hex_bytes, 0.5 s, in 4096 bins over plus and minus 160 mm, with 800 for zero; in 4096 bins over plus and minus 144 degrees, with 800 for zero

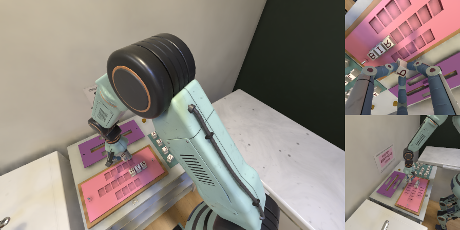R -233 623 320, 0 100 1, -86 0 51, 24, tips 0 -20 145, 18 9 146, -18 9 146. Base. Camera 1544, 0 73 68, 100 0 0

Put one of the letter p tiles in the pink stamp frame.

B0A8D09737FD7FF92FEFC8008008008008008008098187FA800800800
